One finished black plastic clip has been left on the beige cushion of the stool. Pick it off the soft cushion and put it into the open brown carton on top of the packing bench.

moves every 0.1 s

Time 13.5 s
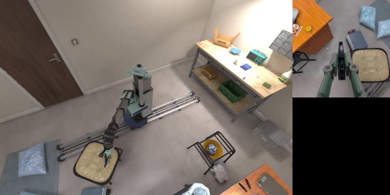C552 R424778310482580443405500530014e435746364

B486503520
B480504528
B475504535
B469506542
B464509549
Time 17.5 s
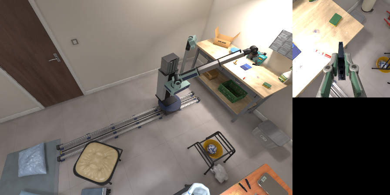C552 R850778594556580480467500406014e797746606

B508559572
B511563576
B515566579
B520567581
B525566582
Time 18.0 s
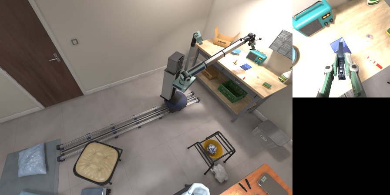C552 R884778688560580499499500400014e827746676

B529565582
B533563582
B536560581
B539556579
B540551577
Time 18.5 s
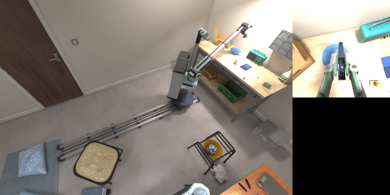C552 R894778774557580517529500404014e843746747

B540545573
B540539569
B538534564
B535529558
B532523552
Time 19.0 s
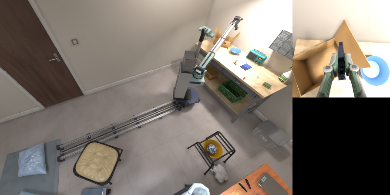C552 R885778835551580530551500414014e842746799

B529518546
B524515539
B519512531
B515508523
B510504515
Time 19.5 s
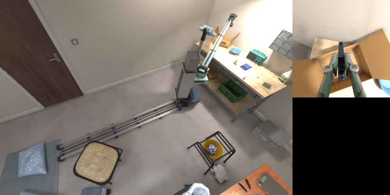C552 R875778860547580536561500421014e836746822

B505502507
hold
hold
hold
hold
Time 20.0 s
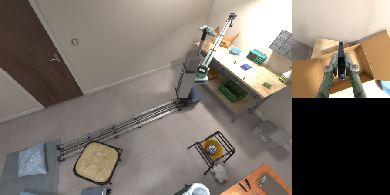C552 R874778862547580537562500422014e835746824

R500513500
R500527499499500501500
R499544499499499502500
R499554499498499502500
R499562499498499503500
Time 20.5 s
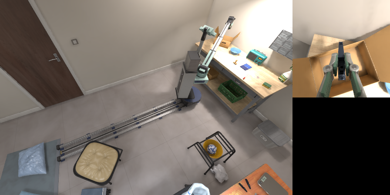C552 R874792862545581536563500422014e836756824

R499565499498499503500
R499567498498499503500
R499567498498499503500
R500567499497499503500
R500567499
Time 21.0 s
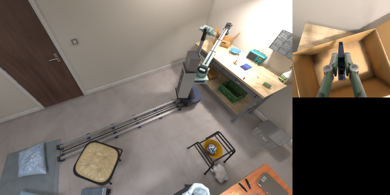C552 R874819861541584534564500423014e837779823

R500567499498499502500
R499567499499500502500
R499565499
R499562500499500501500
R499554499
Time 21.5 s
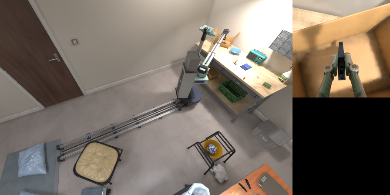C552 R874845861539586533564500423014e837802823

R500545500
R500533500
R500522500
hold
R500506500
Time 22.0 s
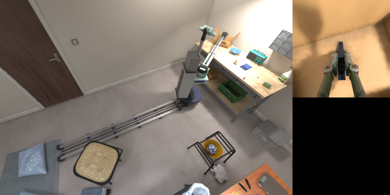C552 R874856861539586533564500423014e837814823

R500502500
hold
hold
R500500500500500500516
hold
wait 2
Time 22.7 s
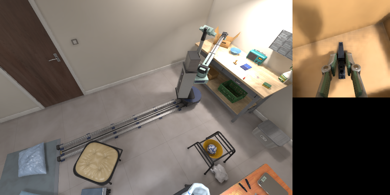C552 R874857861539586533564500423020e837814823

hold
hold
R500498500
R500491500
R500482500
R500470500
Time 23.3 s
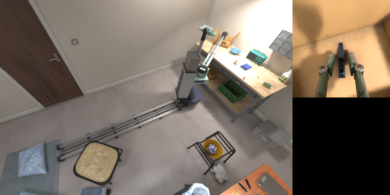C552 R874855861539586533564500423030e837812823

R500459500
R499448500
R499440499
R499436499501501499500
R500434499502501498500
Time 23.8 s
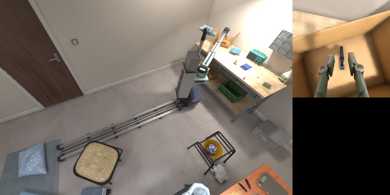C552 R873834861539586533564500423030e837794823

R500433499502502497500
R499433499502502497500
R499433499502502497500
R499433499503502497500
R498436498503502497500
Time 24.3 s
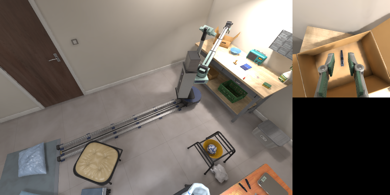C552 R873807861544583534562500422030e835771823

R498440498503502497500
R498449498502502497500
R498459498
R499474499
hold
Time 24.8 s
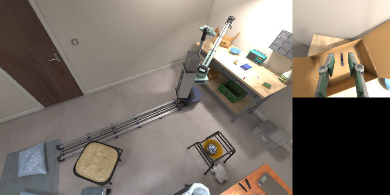C552 R872787860547581536560500420030e833754822

R500495500
hold
hold
hold
hold
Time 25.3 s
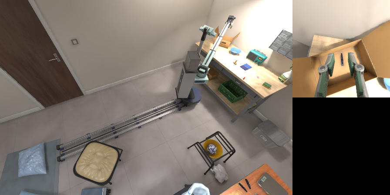C552 R872786860547581536560500420030e833753822

hold
hold
hold
hold
hold
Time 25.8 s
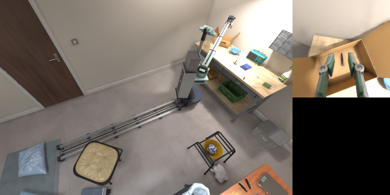C552 R872786860547581536560500420030e833753822

done
